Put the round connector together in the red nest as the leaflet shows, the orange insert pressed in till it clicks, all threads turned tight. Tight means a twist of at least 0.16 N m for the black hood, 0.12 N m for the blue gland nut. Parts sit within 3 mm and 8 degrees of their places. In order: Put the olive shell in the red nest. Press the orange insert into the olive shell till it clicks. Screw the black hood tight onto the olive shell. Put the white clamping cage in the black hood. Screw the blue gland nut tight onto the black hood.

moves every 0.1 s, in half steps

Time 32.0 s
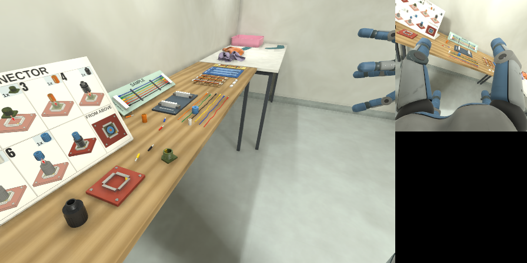C531 R606534390417524550555529578160t500407658i593500658m500593658r407500658e652483310

hold
B503500499
B512500496
B524500492
B535500487
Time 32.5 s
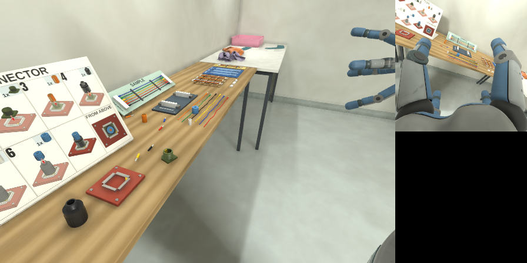C531 R602534395418524551556529577160t500407658i593500658m500593658r407500658e649483313

B545499484
B552499481
B558499481
B562499480
B563499479
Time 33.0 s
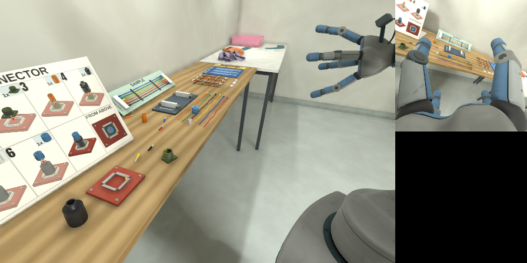C531 R588534417422524557562529573160t500407658i593500658m500593658r407500658e629483331

B561499479
B558499480
B553499482
B545499485
B535499489
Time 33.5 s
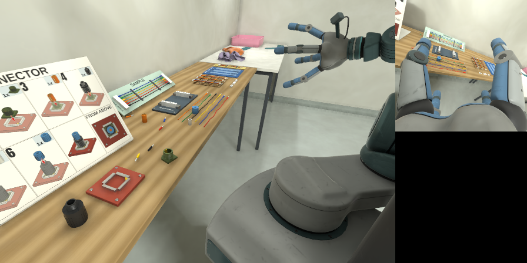C531 R577534438426524563567529568160t500407658i593500658m500593658r407500658e611483350

B524500493
B513500497
hold
hold
hold
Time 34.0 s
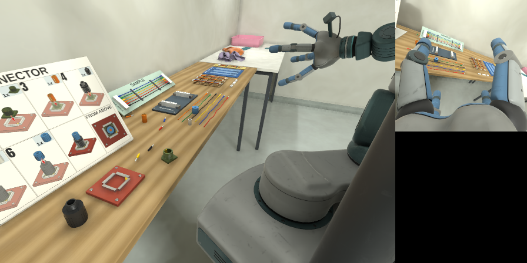C531 R575534441426524563568529567160t500407658i593500658m500593658r407500658e607483355

hold
R481512502495496497500t500506500i494500500m500494500r506500500
R460524505486490496500t500512500i488500500m500488500r512500500
R432538508479482492500t500512500
R415546506474478490500t500511499i489500499m500489499r511500499
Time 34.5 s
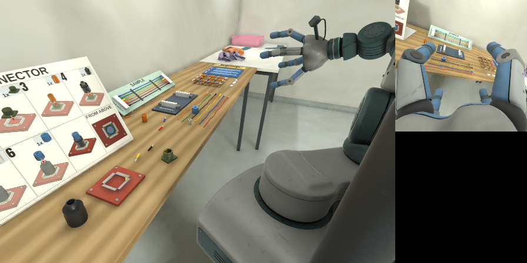C531 R565541442422534553562534570145t500419658i582500658m500582658r418500658e605483358

R404548501469476485500t500511500i489500500m500489500r511500500
R401548495467476482500t500511500i489500500m500489500r511500500
R397544489467478480500t500512500i488500500m500488500r512500500
R396542482467478476500t500511500i489500500m500489500r511500500
R395536474469478472500t500511500i489500500m500489500r511500500
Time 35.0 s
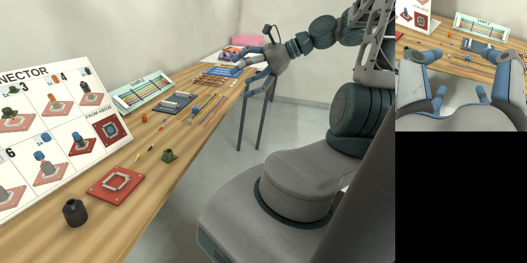C531 R538554438423559522555545570112t500436658i567500658m500567658r433500658e594482368

R397532469471480468500t500512500i489500500m500489500r511500500
R396528462472480467500t500512500i489500500m500489500r511500500
R398524454473482463500t500512500i488500500m500488500r512500500
R401520448478486458500t500512500i488500500m500488500r512500500e446498516
R402516440483488457500t500512500i488500500m500488500r512500500
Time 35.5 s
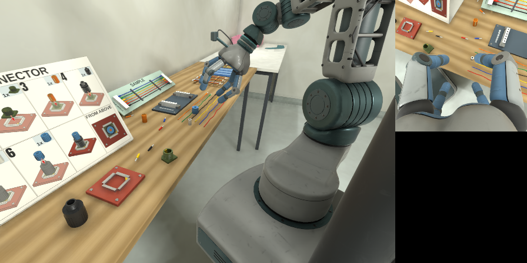C531 R514561428443582496558544568081t500452658i552500658m500552658r448500658e578481375

R406514433489490457500t500512500i488500500m500488500r512500500
R408514428493492459500t500512500i487500500m500487500r513500500
R416516420499494460500t500506500i487500500m500487500r513500500
R422522417503498461500t500505500i494500500m500494500r506500500
R429530411508500464500t500501500
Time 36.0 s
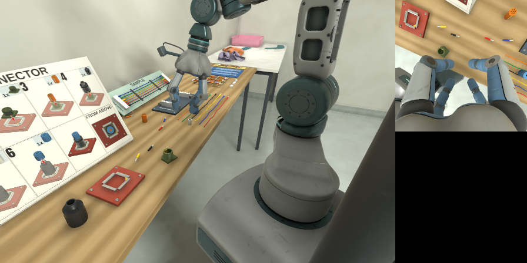C531 R490567405481597489568522570050t500467658i535500658m500535658r465500658e562480377

R438536411511502468500t500508497i490500496m500490496r510500496
R451540417512502475500t500501500i497500500m500497500r503500500
R462542427513504482500i498500500m500498500
R476536444510504489500
R486526460507502494500
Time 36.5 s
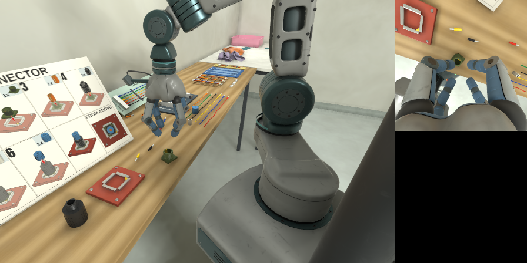C531 R479577387499600499572502569044t500468658i532500657m500532657r468500658e545480377

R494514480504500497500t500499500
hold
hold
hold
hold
